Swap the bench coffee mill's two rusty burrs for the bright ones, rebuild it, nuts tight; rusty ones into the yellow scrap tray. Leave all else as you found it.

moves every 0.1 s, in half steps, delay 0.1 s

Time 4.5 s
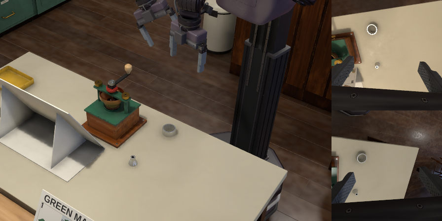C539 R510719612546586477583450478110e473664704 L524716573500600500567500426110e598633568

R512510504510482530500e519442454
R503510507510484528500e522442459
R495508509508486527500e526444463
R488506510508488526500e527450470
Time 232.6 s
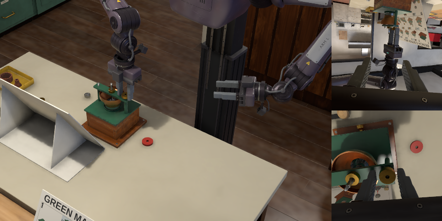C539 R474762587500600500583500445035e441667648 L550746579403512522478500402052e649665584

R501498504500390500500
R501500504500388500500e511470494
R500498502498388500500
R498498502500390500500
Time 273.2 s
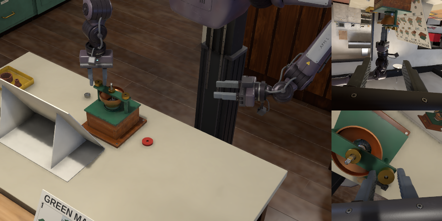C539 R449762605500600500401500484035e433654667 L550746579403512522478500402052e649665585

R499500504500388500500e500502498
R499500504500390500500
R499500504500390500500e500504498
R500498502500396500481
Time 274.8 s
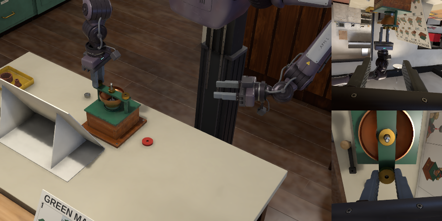C539 R449762605500600500442500419025e432656668 L549746579403512522478500402052e649665585

R500498502498610500500
R500498502498612500500
R500498502498612500500
R500500502498612500500
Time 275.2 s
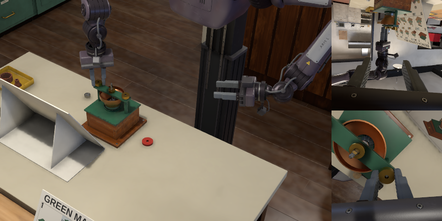C539 R449762605500600500401500490025e430662670 L550746579403512522478500402052e649665585

R500498500500612500500e495516503
R500498502500612500500e500498498
R498498502500610500500
R498498502500610500500e500504498
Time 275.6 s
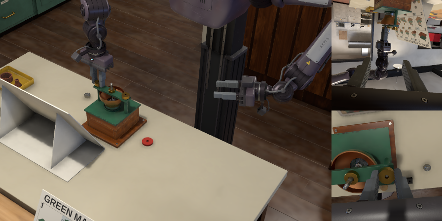C539 R449762605500600500426500568025e429665671 L550746579403512522478500402052e649665585

R498498502500612500500e503494494
R498500502500612500500
R498498502500612500500e503496494
R498498502500612500500
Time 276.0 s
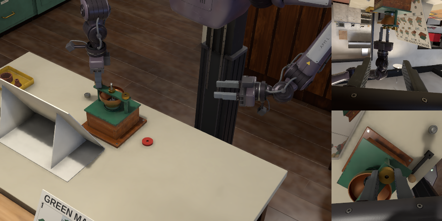C539 R449762605500600500502500600025e429666671 L550746579403512522478500402052e649665585

R498498502500610500500e500500498
R497498504500610500500e503496494
R497500504500612500500e500498500
R499500504500612500500e503496494
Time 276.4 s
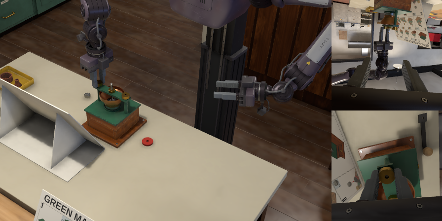C539 R449762605500600500575500566025e429666671 L550746579403512522478500402052e649665584

R499498504500612500500
R499498504500610500500e500500498
R499498504500612500500e503494494
R499498504500612500500
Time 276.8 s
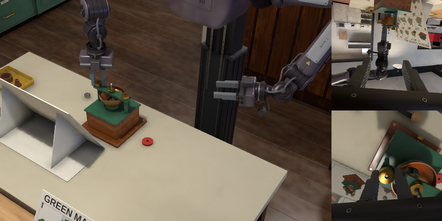C539 R449762605500600500599500487025e429666671 L549746579403512522478500402052e649665585

R499500504500610500500
R499500504500602500510e498516502
R499498504500564500500
R499498504500524500500
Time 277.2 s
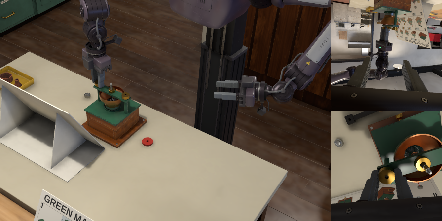C539 R449762605500600500562500421025e429668671 L550746579403512522478500402052e649665585

hold
hold
R502500502
hold
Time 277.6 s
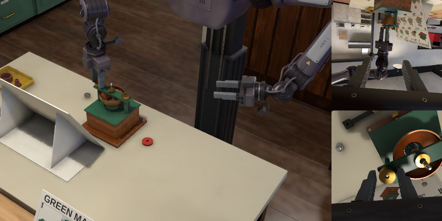C539 R449762605500600500558500418035e429669671 L550746579403512522478500402052e649665585

hold
hold
R500498502500450500500
R500498502500402500500
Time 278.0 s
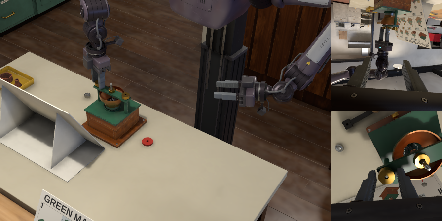C539 R449762605500600500562500421035e429669671 L550746579403512522478500402052e649665585

R500498502498386500500e505478493
R499500504500386500500
R499498504500386500500
R501500504500386500500e507476491
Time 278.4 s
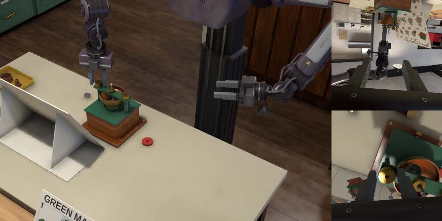C539 R449762605500600500600500495035e429664670 L550746579403512522478500402052e649665585

R500498502500384500500
R500498502500384500500
R500498502498386500500e510476489
R499500504498386500500
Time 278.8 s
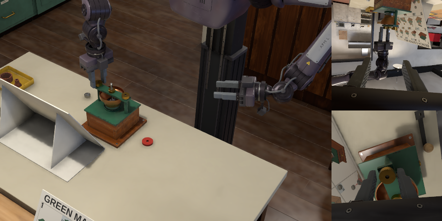C539 R449762605500600500567500574035e431660669 L550746579403512522478500402052e649665585

R499498504500386502500
R501498504500386502500
R502498502500386500500e505492495
R499500504500386500500e498506500
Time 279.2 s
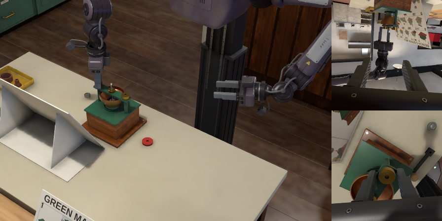C539 R449762605500600500487500599035e433654667 L550746579403512522478500402052e649665585

R500500502500386500500
R497498504500384500500e500502498
R500498502498386500500
R500500502498394500481e498508500
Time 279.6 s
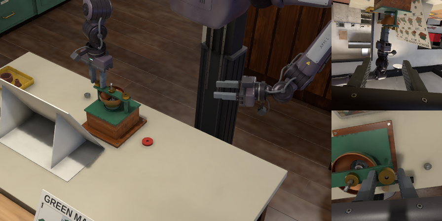C539 R449762605500600500416500554035e433654667 L550746579403512522478500402052e649665585

R500498502500434500500
R499500504500476500500
hold
hold
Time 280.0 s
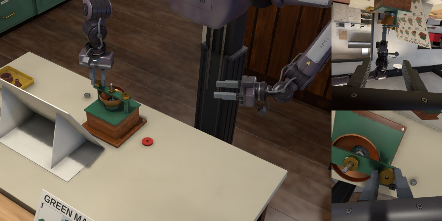C539 R449762605500600500401500516025e433655667 L550746579403512522478500402052e649665585

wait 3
R499500504500548500500
R499500504500594500500
R499500504500610500500
R499500504500610500500
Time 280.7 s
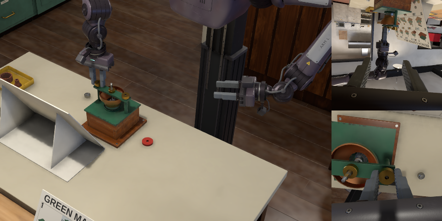C539 R449762605500600500413500549025e431657668 L550746579403512522478500402052e649665585

R499500504500610500500
R500500502500612500500e496520501
R502500502500612500500
R502500502500610500500
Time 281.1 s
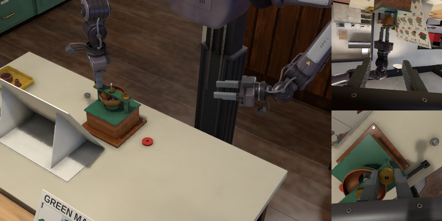C539 R449762605500600500478500598025e430663670 L550746579403512522478500402052e649665585

R502500502500610500500e498512500
R500500502500612500500e500498498
R500500502500610500500
R500500502500610500500e500500498
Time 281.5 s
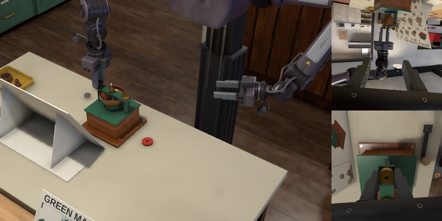C539 R449762605500600500558500581025e429665671 L550746579403512522478500402052e649665585

R500500502498612500500e503498494
R500500502498606500500e500498500
R500500502498584500500e503494496
R500500502498560500500
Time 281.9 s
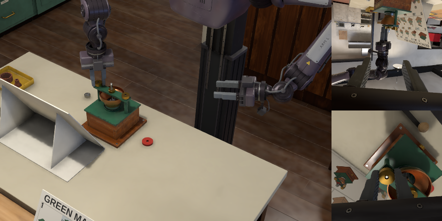C539 R449762605500600500599500512025e429666670 L550746579403512522478500402052e649665585

R500500502498550500500
R500498502498548500500
R500498502498548500500
R500498502498546500500e500502500
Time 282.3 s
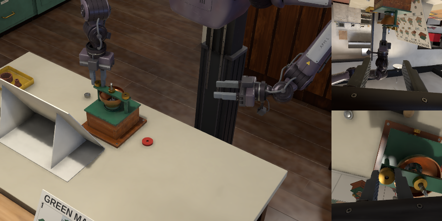C539 R449762605500600500596500471025e429667671 L550746579403512522478500402052e649665585

R500498502500530500500
R500498502500512500500
hold
hold
